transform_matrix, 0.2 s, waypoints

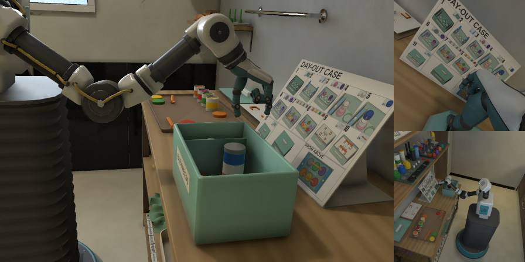R 654 -322 945, 4 -3 -100, 100 -3 4, 42, tips 15 8 124, 15 86 125, 6 43 74, -10 40 66, -21 40 59. Base. Camera 297 -1094 1186, 25 91 -34, 97 -25 4
matrix: 0.027 0.999 0.040 0.654 0.999 -0.025 -0.035 -0.322 -0.034 0.041 -0.999 0.945; gripper: 0.042; thumb: 0.015 0.008 0.124; index: 0.015 0.086 0.125; middle: 0.006 0.043 0.074; ring: -0.010 0.040 0.066; little: -0.021 0.040 0.059
base: 0.000 0.000 0.000

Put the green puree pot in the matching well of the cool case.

matrix: 0.166 0.986 0.024 0.669 0.986 -0.166 0.025 -0.279 0.028 0.020 -0.999 0.930; thumb: 0.015 0.007 0.124; middle: 0.006 0.044 0.075; little: -0.022 0.040 0.059
